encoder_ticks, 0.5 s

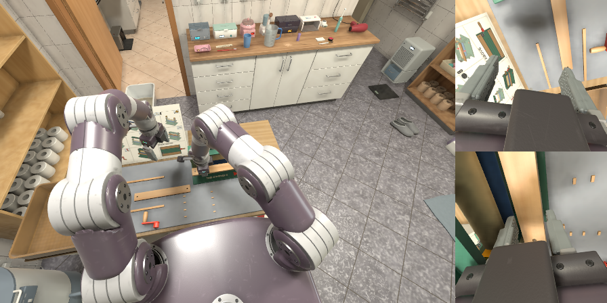R joints -29 59 17 84 -25 12 143, 469 20 993, 18 0 -98, -98 -1 -18, 44. L joints 0 38 27 73 0 42 -119, 529 190 1129, 1 0 -100, -88 48 -1, 94. Torso joints 946. Base. Camera 13 -11 1810, 55 -10 -83, -18 -98 0
1713,2716,2244,3008,1762,2183,3678,44,2048,2482,2350,2879,2046,2523,697,94,946,0,0,2048

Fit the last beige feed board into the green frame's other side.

1707,2651,2247,3062,1776,2190,3668,44,2048,2483,2350,2878,2046,2523,697,94,946,0,0,2048
